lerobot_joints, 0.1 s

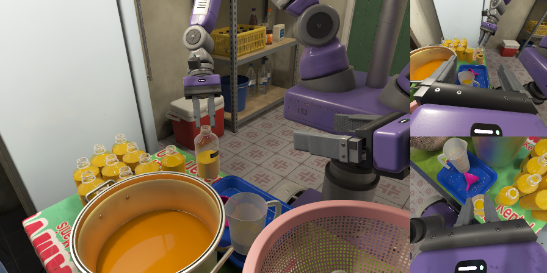R joints 50 23 24 126 32 19 68, 415 -245 199, 39 46 -80, 76 -65 0, 26. L joints 14 42 -2 93 52 80 39, 471 87 317, -9 -96 -25, -99 12 -9, 94. Torso joints 144. Camera 858 252 539, -58 -65 -49, -72 69 -6
{"right_j1.pos": 49.8, "right_j2.pos": 23.2, "right_j3.pos": 24.0, "right_j4.pos": 126.2, "right_j5.pos": 31.7, "right_j6.pos": 18.8, "right_j7.pos": 68.3, "right_grip.pos": 27, "left_j1.pos": 13.9, "left_j2.pos": 41.6, "left_j3.pos": -1.5, "left_j4.pos": 92.8, "left_j5.pos": 52.0, "left_j6.pos": 80.1, "left_j7.pos": 39.3, "left_grip.pos": 100, "t1.pos": 144.5}

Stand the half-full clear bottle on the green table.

{"right_j1.pos": 54.3, "right_j2.pos": 26.3, "right_j3.pos": 25.0, "right_j4.pos": 126.2, "right_j5.pos": 32.2, "right_j6.pos": 17.5, "right_j7.pos": 62.9, "right_grip.pos": 17, "left_j1.pos": 13.9, "left_j2.pos": 41.6, "left_j3.pos": -1.5, "left_j4.pos": 92.8, "left_j5.pos": 52.0, "left_j6.pos": 80.1, "left_j7.pos": 39.3, "left_grip.pos": 100, "t1.pos": 144.5}
